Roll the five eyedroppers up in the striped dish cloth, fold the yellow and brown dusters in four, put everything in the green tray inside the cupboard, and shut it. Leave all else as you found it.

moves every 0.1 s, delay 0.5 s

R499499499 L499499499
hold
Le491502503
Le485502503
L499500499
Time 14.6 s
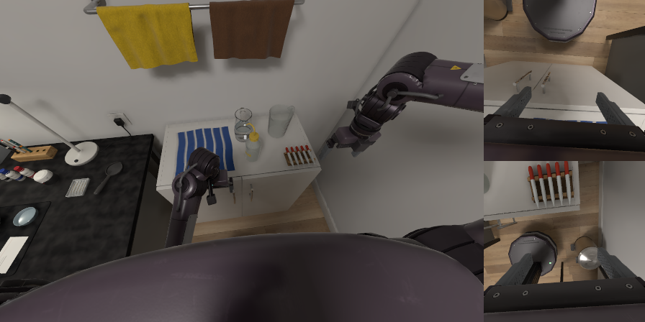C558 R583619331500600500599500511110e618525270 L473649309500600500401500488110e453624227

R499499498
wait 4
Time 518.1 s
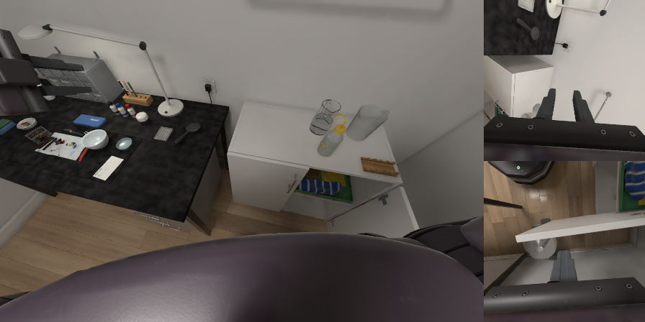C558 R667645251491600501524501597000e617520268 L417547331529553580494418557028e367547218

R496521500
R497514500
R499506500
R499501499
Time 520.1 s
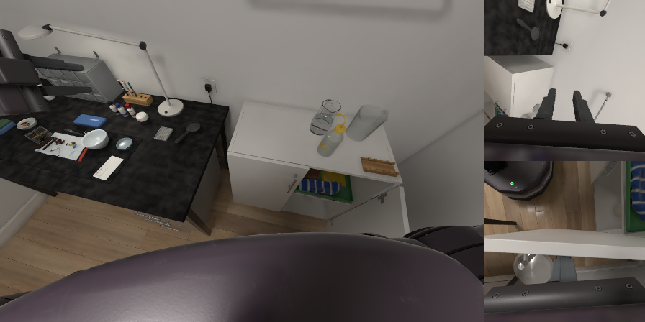C558 R648672257482598508524496597000e625536259 L417548331529553580494418557028e367547218

R475499519505500500500
R476499521505500500500e498498505
R477499521504501500500e498498505
R478499522504501499500e499497501
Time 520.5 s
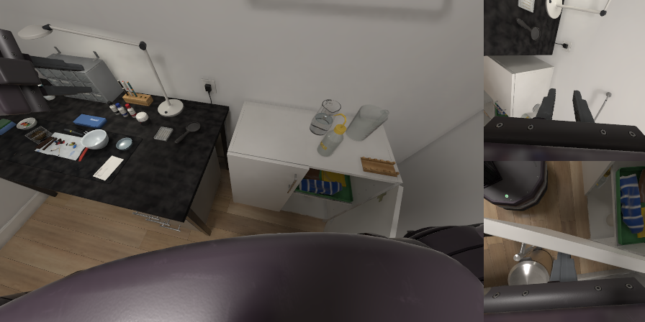C558 R636672263481597515525490596000e624533260 L417548331529553580494418557028e367547218

R480499524505501498500
R480499525505500498500
R482499526505500498500
R484499527505501498500
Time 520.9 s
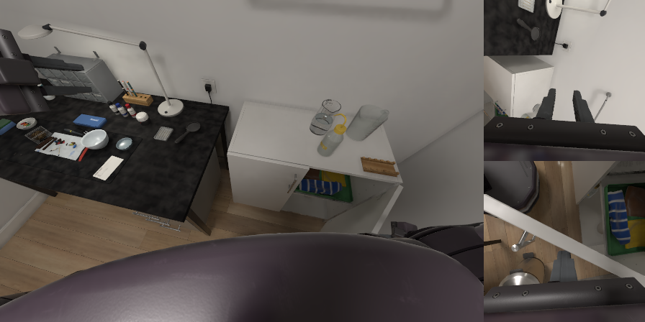C558 R625672273481596522525483595000e624531262 L417547331529553580494418557028e367547218

R486500526504501498500
R487500526504501497500
R489499525504501497500
R491499525504501497500
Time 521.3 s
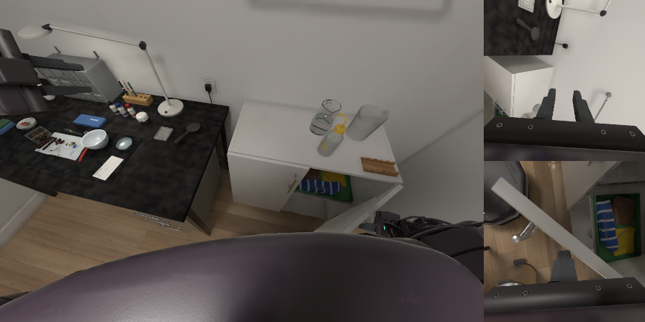C558 R616672284484595528526476594000e624530262 L417547331529553580494418557028e367547218

R493499524504501497500
R494499522503500497500
R495499522503500496500
R496499522503501496500
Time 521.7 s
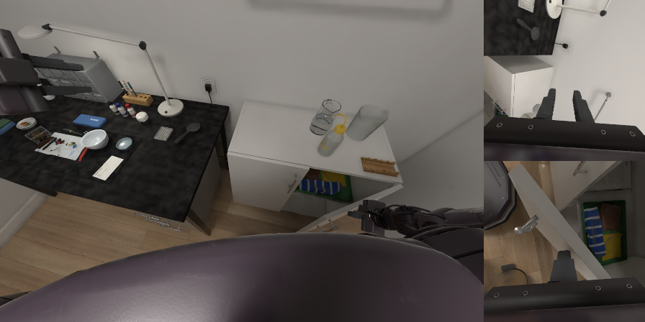C558 R610672297489593535526468591000e625533260 L417547331529553580494418557028e367547218

R496499521502501497500
R497499519502501497500
R498500517502501497500
R499500515502500497500
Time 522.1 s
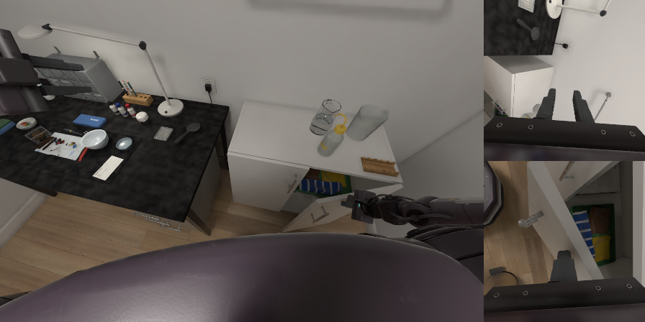C558 R607672308494592540525463589000e626537259 L417547331529553580494418557028e368547218

R500499515502500497500
R500499515501501497500
R500499514501501498500
R500499512501501498500
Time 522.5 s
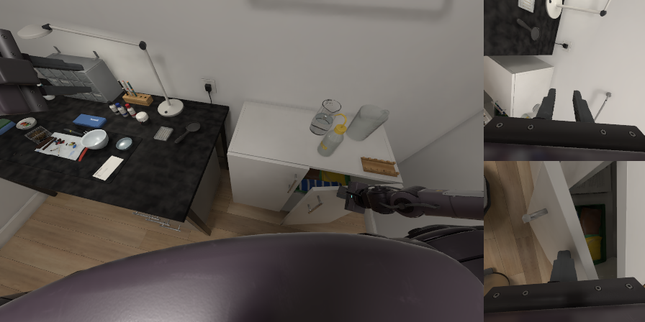C558 R606672316499590543524459588000e627542257 L417547330529553580494418557028e368547217

R501499510501500498500
R500499509501500498500
R501499507501501498500
R501499508501501498500
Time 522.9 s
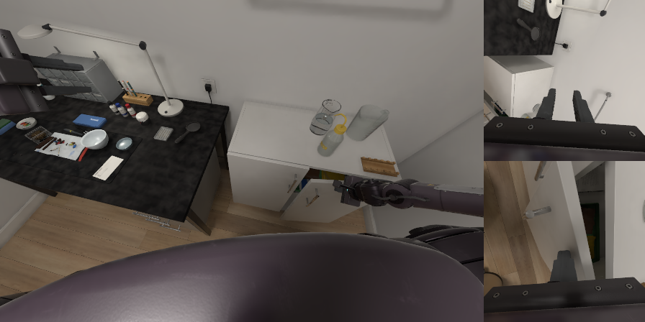C558 R606672323503590544523456587000e627546256 L417547330529553580494418557028e368547217

R501499508501500498500
R501500508500500498500
R501500508500500498500
R501499507
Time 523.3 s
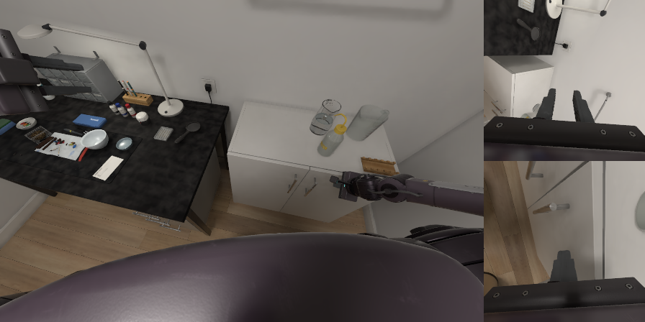C558 R606672327506589545522455586000e627550255 L417547330529553580494418557028e368547217

R501499504501501499500
hold
R499499499500500500500
hold
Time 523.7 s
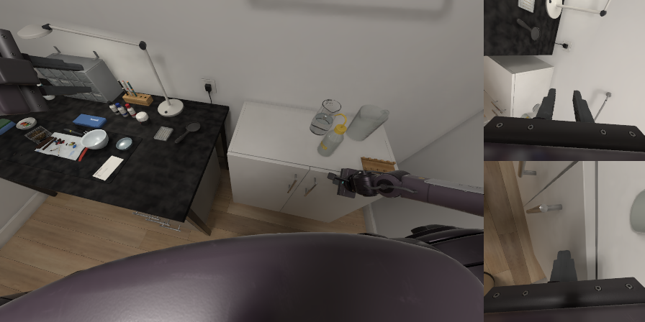C558 R607672331509589546521454586000e628554255 L417547330529553580494418557028e368547217

R500499499
hold
hold
hold
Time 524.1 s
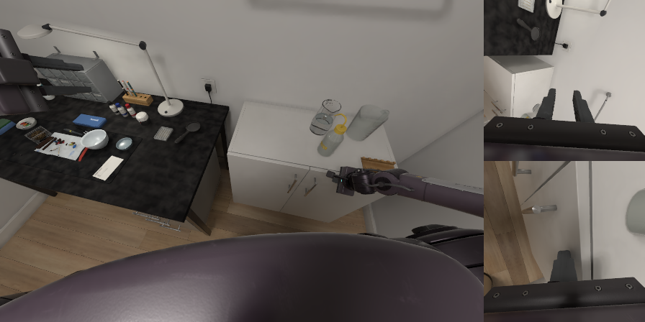C558 R607672333510588546522453585000e627556254 L417547330529553580494418557028e368547217

R501500499
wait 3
R499495488500500500508 L499499499500500500513
R498491477500500500518 L499499499500500500526
R499485469
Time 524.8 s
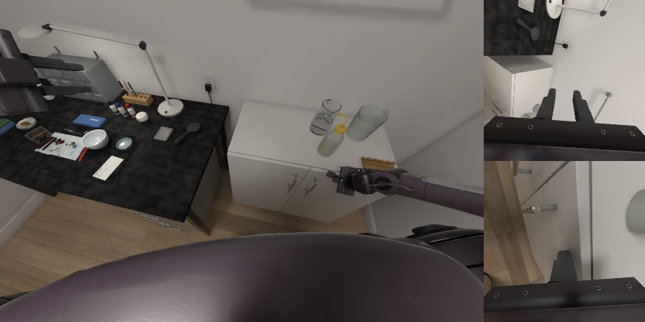C558 R607672333510588546521453586000e627556254 L417547330529553580494418557028e368547217

R500480464501500500540 L500500498500500500540
R502476463502499500540
R504474465502499501540 L500500499500500500539
R506471467503499501537
R508469469503499500540 L500499499500500500524
